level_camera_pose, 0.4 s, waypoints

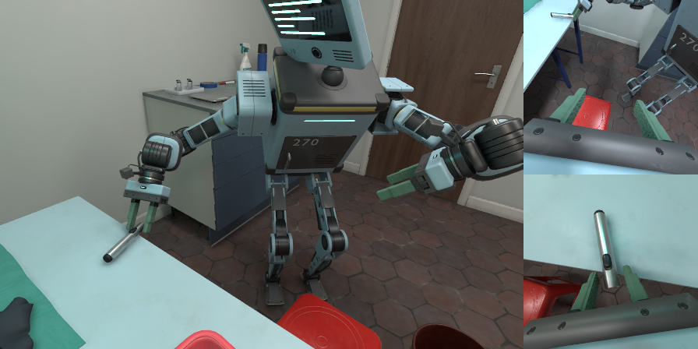R -322 485 640, -15 79 -59, -97 1 25, 41. L 288 289 549, -63 64 43, 56 0 83, 80. Camera 1222, 1 44 90, 100 -3 0
R420621410485579441403501525041 L572572387437564543556500583080

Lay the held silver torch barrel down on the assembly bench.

R420618411485579440403500525056
